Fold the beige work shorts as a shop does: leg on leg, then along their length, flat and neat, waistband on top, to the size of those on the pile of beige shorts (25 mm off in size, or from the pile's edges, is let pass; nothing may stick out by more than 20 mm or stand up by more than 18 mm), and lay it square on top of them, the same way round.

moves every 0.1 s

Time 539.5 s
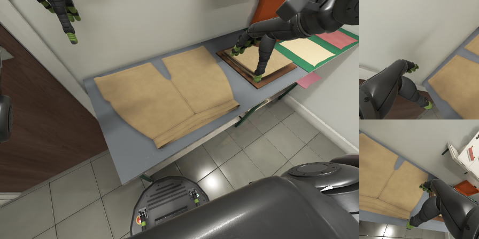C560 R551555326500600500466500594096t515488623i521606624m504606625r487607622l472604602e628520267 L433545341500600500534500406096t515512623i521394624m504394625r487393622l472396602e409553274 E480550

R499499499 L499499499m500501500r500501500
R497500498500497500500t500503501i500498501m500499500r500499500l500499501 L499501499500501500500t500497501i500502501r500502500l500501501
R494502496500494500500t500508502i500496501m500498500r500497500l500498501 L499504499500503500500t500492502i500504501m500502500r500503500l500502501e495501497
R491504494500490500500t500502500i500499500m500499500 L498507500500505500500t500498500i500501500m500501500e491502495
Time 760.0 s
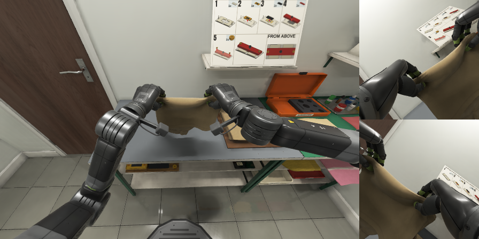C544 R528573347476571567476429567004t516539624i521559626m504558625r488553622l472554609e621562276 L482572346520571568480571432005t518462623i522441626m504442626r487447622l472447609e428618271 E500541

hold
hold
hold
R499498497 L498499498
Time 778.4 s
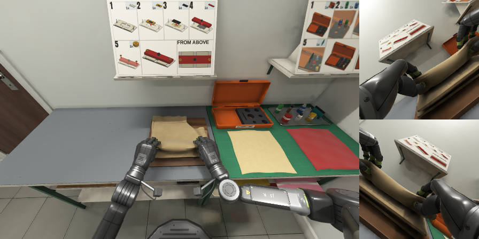C544 R520625332472556578481417552004t516539624i522558626m504558625r488553622l472553609e613599263 L475625330523556580485583446005t518462623i522442626m504443625r487447622l472447609e431631208 E500541

R500499501
R500499501
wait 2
R499500499 L500500499
R500501497 L500500497
R500502495 L500501496
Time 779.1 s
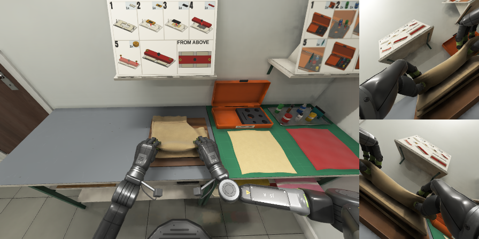C544 R520625331472556578481417552004t516539624i522558626m504558625r487553622l472553609e613599263 L475625330523556580485583446005t518462623i522442626m504443625r487447622l472447609e432631207 E500541

R500502494 L499502495
R499503494 L499503495
R500503495 L499504495
R500504496 L500504495
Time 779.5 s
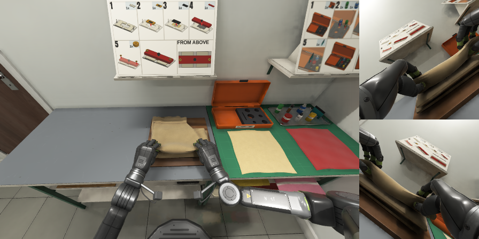C544 R520626329472556578481417552004t516539624i522558626m504558625r487553622l472553609e613600262 L475626328523556580485583446005t518462624i522442626m504443625r487447622l472447609e432630205 E500541

R500505497 L500505496
R500505497 L500505497
R500505497 L499506497
R499505498499500500500e500499502 L499505498m500507497
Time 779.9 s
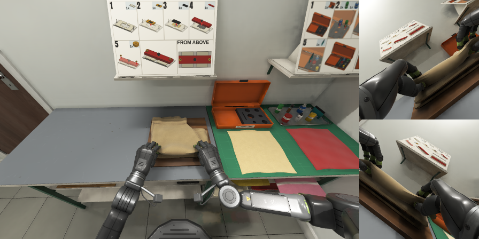C544 R521628328472555578481417552004t516539624i522558626m504558625r487554622l472553609e613601261 L475628326523556580485583446005t518462624i522441626m504443625r487447622l472447609e433630203 E500541

R499504499 L499504499
R499502500i498486495 L500503500
L500503500
hold
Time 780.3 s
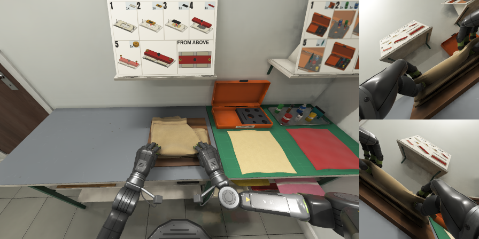C544 R521629327472556578481417553004t516539624i522558626m504558625r487554622l472553609e613601261 L475629326523556580485583447005t518462624i522441626m504443625r487447622l472447609e433630202 E500541

hold
hold
R499498501t502520492i499487495l500501500 L501499501t499481492i498514495
R497495502t501511496i499492497m500497499r500501500l500504500 L502495501t498489496i498508497m500503498r500498500l500497500
R497495502t500498500i499501499m500502500r500507500l500507500 L502495502t497501500i499500499m500497500r500492500l500492500
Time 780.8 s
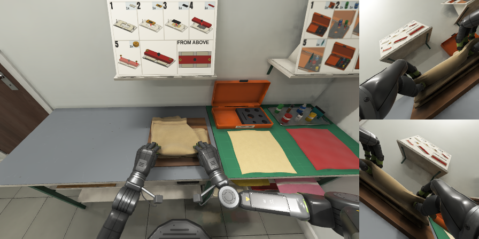C544 R520628328472556578481417553005t516538624i521558626m504558625r487554622l472556609e613601262 L475628326523556580485583446006t518463624i521441626m504442625r487446622l472445609e433630203 E500541

R498496502t499496500 L501495503t497504501i500499500
R499496502t499490501i500507500m500507500r500509499l499510500 Lt497509501i500494500m500493500r501490499l500491500
R499496503t500494500i500503500m500503500r500503500l500505500 L500496502t498505501i500498500m500497500r500496500l500496500
R499497503t500490500i500507500m500506500r500507500l500508500 L500497502t498509499i500493499m500493499r500493500l500492500
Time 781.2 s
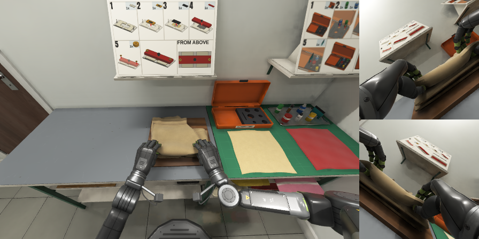C544 R520627328472556578481417553019t515529624i521563625m504563625r487563622l472565609e613601262 L476626327523556580485583446019t515471625i521436626m504436625r488436622l472436609e433630204 E500541

R499497502t500498500i500501500m500501500r500502500l501503500 L500497503t499504500i500499500m500499500r500499500l500497500
R499497502t500495500i500506500m500506500r500507500l500507500 L500497503t500506499i500494500m500495500r500494500l500493500
R499497502t500499500i500502500m500503500r500503500l500503500 L500497502t501501500i500498500m500498500r500497500l500497500
R499497503t500495500i500507500m500507500r500507500l500507500 L500497502t501504500i500494500m500494500r500493500l500493500
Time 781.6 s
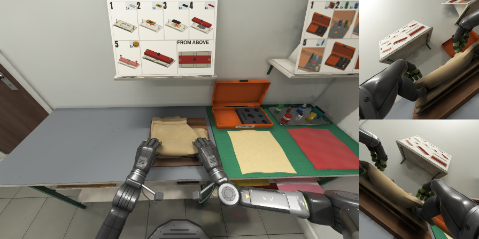C544 R520626329472556578481417553029t515525624i521568625m504568625r487569622l472571609e613600262 L476625327523556580485583446030t515476624i521432625m504431625r487431622l472429609e433630205 E500541

R499497502t500499500i500502500m500502500r500502500l500502500 L500497502t500501500i500498500m500498500r500497500l500497500
R498497502t500494500i500506500m500506500r500506500l500506500 L500497502t500505500i500494500m500494500r500494500l500494500
R499497502t500498500i500502500m500502500r500502500l500501500 L500497502t500501500i500498500m500498500r500498500l500498500
R499497500t501494500i500506500m500506500r500506500l500506500 L500497500t500505500i500494500m500494500r500495500l500495500
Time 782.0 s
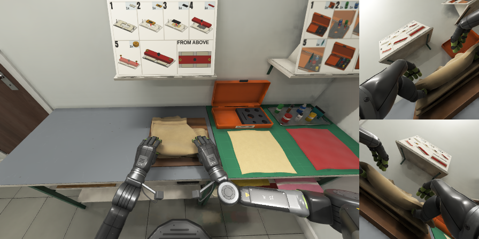C544 R519625330472556578481417553039t514520624i521573625m504574625r487574622l472576609e613600263 L476624328523556580485583446038t515480624i521427625m504426625r487426622l472424610e433631206 E500541

R499497497t501499500i500502500m500502500r500501500l500502500 L500497498t500502500i500498500m500498500r500499500l500498500
R499498495t500495500i500505500m500505500r500505500l500505500 L500498495t500505500i500495500m500495500r500495500l500495500
R499498495t500498500i500501500m500501500r500502500l500502500 L500498495t500502500i500499500m500499500r500498500l500498500
R500498495t500496500i500504500m500504500r500504500l500504500 L500498495t500504500i500496500m500496500r500496500l500496500
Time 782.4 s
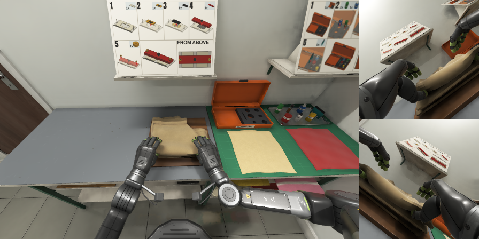C544 R519624328472556578481417553047t515516625i521578625m504578625r487578622l472580610e613600262 L476624326523556580485583446047t515484624i521422626m504422625r487422622l472420610e433630204 E500541

R500498494t500499500i500502500m500502500r500502500l500502500 L500498494t500502500i500498500m500498500r500498500l500498500
R500499494t500497500i500504500m500503500r500503500l500503500 L500498494t500503500i500496500m500497500r500497500l500497500
R499499494i500502500 L500498494i500498500
R499499493t500497500i500502500m500502500r500503500l500502500 L500499494t500502500i500498500m500498500r500498500l501498500
